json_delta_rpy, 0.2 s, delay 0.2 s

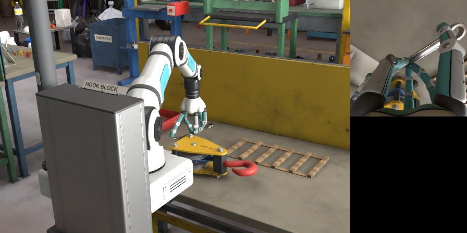R 707 269 70, 0 0 -100, -13 -99 0, 9, tips 0 -12 145, 90 -29 145, 7 11 145, -6 11 145, -99 -32 141. Base. Camera -803 -788 833, 74 57 -35, 59 -80 -4

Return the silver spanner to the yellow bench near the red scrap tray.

{"arm": {"position": {"x": 20.5, "y": -40.1, "z": 5.7}, "rotation": {"roll": 0.0, "pitch": 0.2, "yaw": 14.8}, "grip": 0.00, "little": {"little_x": 2.8, "little_y": 0.4, "little_z": 1.3}}}
